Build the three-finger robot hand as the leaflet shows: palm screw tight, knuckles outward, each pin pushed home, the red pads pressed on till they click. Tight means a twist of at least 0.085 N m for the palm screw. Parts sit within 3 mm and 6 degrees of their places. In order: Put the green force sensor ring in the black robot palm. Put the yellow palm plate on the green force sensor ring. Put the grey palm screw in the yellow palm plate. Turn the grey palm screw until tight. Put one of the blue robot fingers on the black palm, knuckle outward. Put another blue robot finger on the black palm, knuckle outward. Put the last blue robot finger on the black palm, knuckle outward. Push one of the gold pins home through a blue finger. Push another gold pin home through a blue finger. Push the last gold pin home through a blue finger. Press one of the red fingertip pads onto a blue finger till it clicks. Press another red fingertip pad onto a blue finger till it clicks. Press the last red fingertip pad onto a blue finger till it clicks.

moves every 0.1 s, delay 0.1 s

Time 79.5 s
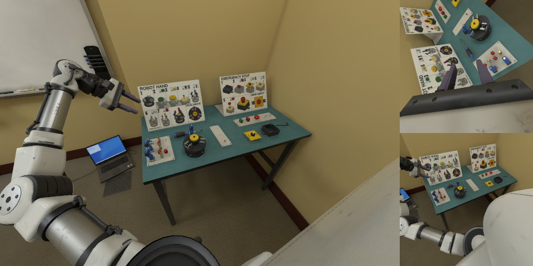C541 R430575384563571532503539408046e411574285 E474541

R484544496482487491500
R484552497485489493500
R485556497487491495500e499523496
R486556497488492495500e500521497
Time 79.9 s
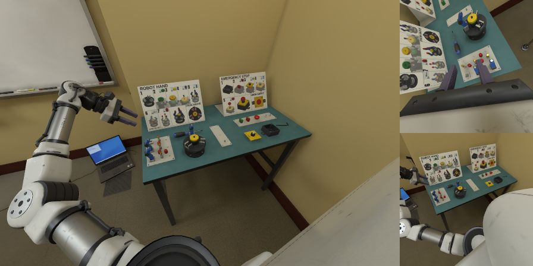C541 R424596382566571526522516404046e410583284 E474541

R488554497489492496500e501522498
R492549498490493497500e502519498
R497543499493495498500
R501533501
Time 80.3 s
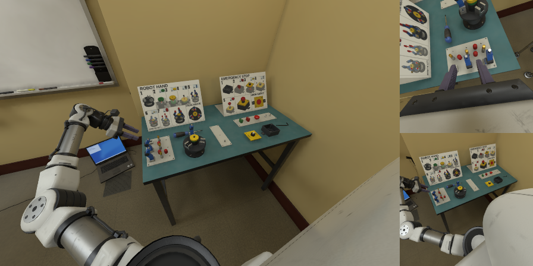C541 R420619382567570523532500405046e411591284 E474541

R505525502499499500500
R506517502
R504511501
R501505501
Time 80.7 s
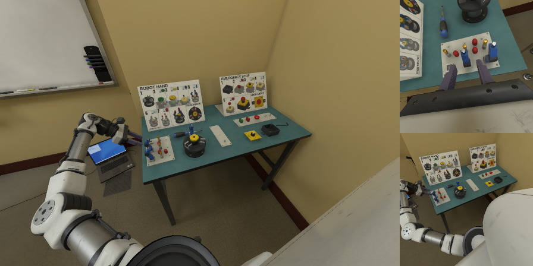C541 R422625382567571523532500405046e412596284 E474541

R500502500
hold
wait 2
R502503501500500500486
R504507502
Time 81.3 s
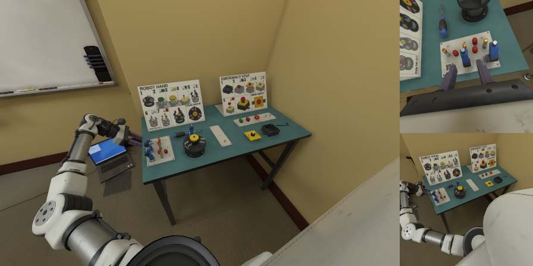C541 R422625382567571523532500405046e412596284 E474541

R508512503
R510516504
R511517504
R510514504
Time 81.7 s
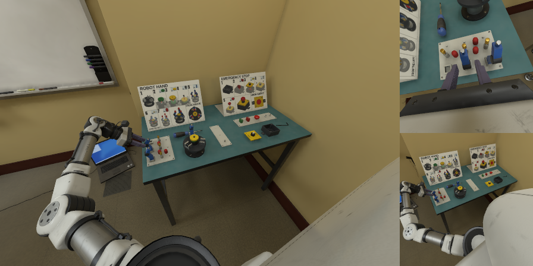C541 R425631384567571523532500405032e413600284 E474541

R507509502
R504505501
hold
R501501501
